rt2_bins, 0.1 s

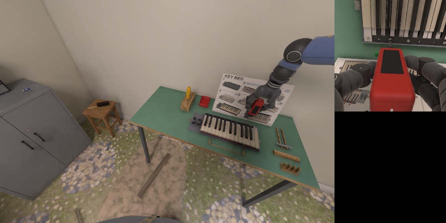R 798 -419 186, 16 -3 -99, 23 97 1, 35, tips 0 -29 176, 15 29 178, -15 29 178. Base. Camera 130 2 703, 71 14 -69, 19 -98 -1

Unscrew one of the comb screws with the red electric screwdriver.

0 128 128 127 128 128 128 220 128 128 128 128 128 128 128 128 128 128 128 128
